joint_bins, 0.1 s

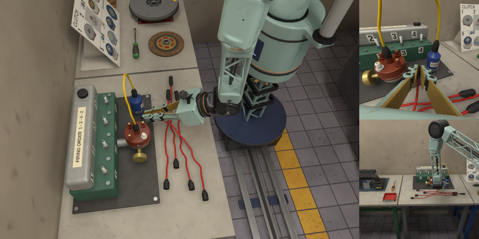R joints -39 61 128 -115 63 17, 715 210 79, 74 -44 -51, -56 -82 -12, 10. Torso joints 221. Base. Camera 809 826 991, -19 -51 -84, -94 34 0

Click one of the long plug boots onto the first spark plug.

128 118 130 128 114 140 0 128 128 128 128
